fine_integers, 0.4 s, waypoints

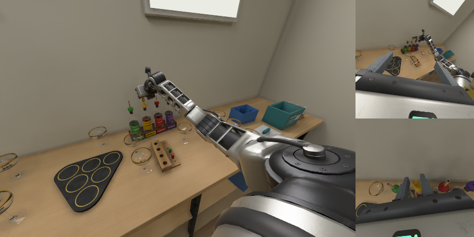R 713 -335 279, 82 -2 -56, -2 -100 0, 28. L 343 237 568, 52 -78 -33, -78 -60 19, 110. Base. Head -42 32. Camera 107 -59 527, 63 -56 -53, -67 -75 0
71271,-33544,27879,27669,-327,14590,2844,34341,23735,56823,19799,-8167,12621,11000,0,0,0,-7285,5616

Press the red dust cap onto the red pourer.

67703,-33526,28705,27770,-161,14635,2844,34321,23649,56893,19800,-8168,12619,11000,2,0,0,-7304,5610
